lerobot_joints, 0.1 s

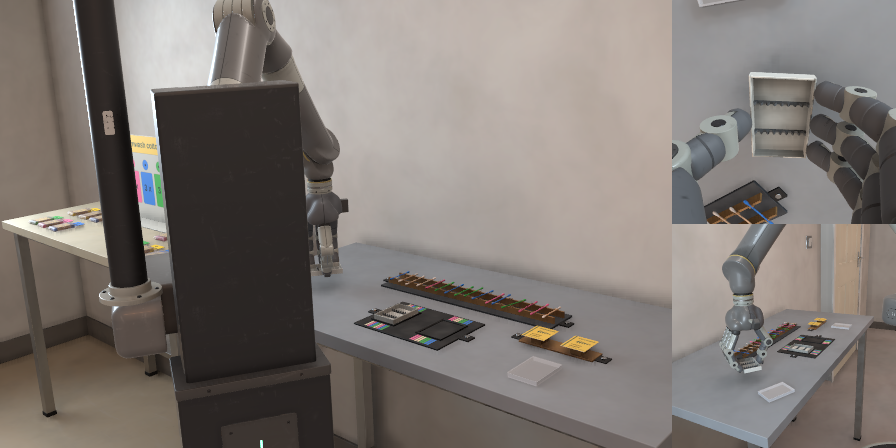R joints 21 37 -14 106 3 43 -47, 518 -287 64, 2 -1 -100, 99 -15 2, 51, tips 0 -41 176, 30 34 178, 0 33 178, -30 34 178. Torso joints 755. Base. Camera -1118 136 580, 93 -26 -24, -28 -96 -5
{"j1.pos": 21.0, "j2.pos": 37.5, "j3.pos": -14.1, "j4.pos": 105.6, "j5.pos": 3.4, "j6.pos": 43.4, "j7.pos": -46.6, "grip.pos": 33, "thumb_x.pos": 0.0, "thumb_y.pos": -40.6, "thumb_z.pos": 175.8, "index_x.pos": 30.3, "index_y.pos": 33.6, "index_z.pos": 177.9, "middle_x.pos": 0.0, "middle_y.pos": 33.5, "middle_z.pos": 177.9, "ring_x.pos": -30.3, "ring_y.pos": 33.7, "ring_z.pos": 177.7, "t1.pos": 754.8, "forward.pos": 0.0, "left.pos": 0.0, "turn_left.pos": 0.0}

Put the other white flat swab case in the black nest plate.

{"j1.pos": 25.3, "j2.pos": 34.2, "j3.pos": -13.1, "j4.pos": 110.0, "j5.pos": 2.3, "j6.pos": 42.2, "j7.pos": -53.3, "grip.pos": 24, "thumb_x.pos": 0.0, "thumb_y.pos": -37.8, "thumb_z.pos": 175.2, "index_x.pos": 30.3, "index_y.pos": 32.3, "index_z.pos": 177.4, "middle_x.pos": 0.0, "middle_y.pos": 32.7, "middle_z.pos": 177.9, "ring_x.pos": -30.3, "ring_y.pos": 32.5, "ring_z.pos": 177.2, "t1.pos": 754.8, "forward.pos": 0.1, "left.pos": 0.0, "turn_left.pos": 0.0}
